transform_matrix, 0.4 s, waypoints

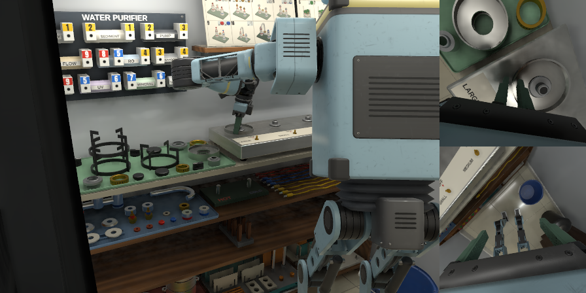R 310 -98 1053, 0 0 -100, 0 -100 0, 110. L 412 382 868, 4 17 -98, 98 -20 1, 18. Base. Camera -1009 421 1287, 95 2 -33, 2 -100 1
right matrix: 1.000 -0.001 0.005 0.310 -0.001 -1.000 -0.001 -0.098 0.005 0.001 -1.000 1.053; gripper: 0.110
left matrix: 0.197 0.980 0.040 0.412 0.965 -0.201 0.169 0.382 0.174 0.006 -0.985 0.868; gripper: 0.018
base: 0.000 0.000 0.000

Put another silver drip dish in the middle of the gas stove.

left matrix: 0.189 0.981 0.045 0.405 0.948 -0.194 0.254 0.438 0.258 -0.005 -0.966 0.881
